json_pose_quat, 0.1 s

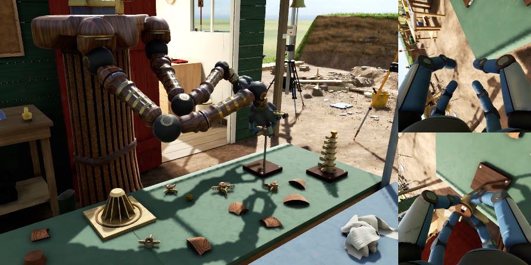R 737 137 243, 3 63 -77, -80 -45 -40, 36, tips 0 -27 177, 30 -1 177, -1 29 178, -30 0 176. L 626 438 302, 72 26 -64, -16 -83 -53, 57, tips 0 39 179, 39 0 178, 0 -39 179, -39 0 179. Base. Camera 1078 -1436 769, -38 87 -33, 92 40 0
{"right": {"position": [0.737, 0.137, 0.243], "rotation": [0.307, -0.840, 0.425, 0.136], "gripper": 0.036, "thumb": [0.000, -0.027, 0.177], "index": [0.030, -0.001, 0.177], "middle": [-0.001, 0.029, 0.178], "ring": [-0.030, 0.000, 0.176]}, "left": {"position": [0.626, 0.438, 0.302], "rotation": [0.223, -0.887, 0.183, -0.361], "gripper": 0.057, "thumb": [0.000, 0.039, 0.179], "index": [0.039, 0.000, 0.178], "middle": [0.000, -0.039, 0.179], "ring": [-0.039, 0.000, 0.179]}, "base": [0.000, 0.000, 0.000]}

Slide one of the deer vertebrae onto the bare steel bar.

{"right": {"position": [0.732, 0.171, 0.266], "rotation": [0.275, -0.854, 0.423, 0.125], "gripper": 0.022, "thumb": [0.000, -0.021, 0.174], "index": [0.020, 0.001, 0.173], "middle": [0.002, 0.017, 0.172], "ring": [-0.025, 0.000, 0.174]}, "left": {"position": [0.625, 0.439, 0.302], "rotation": [0.222, -0.887, 0.184, -0.362], "gripper": 0.058, "ring": [-0.039, 0.000, 0.178]}}
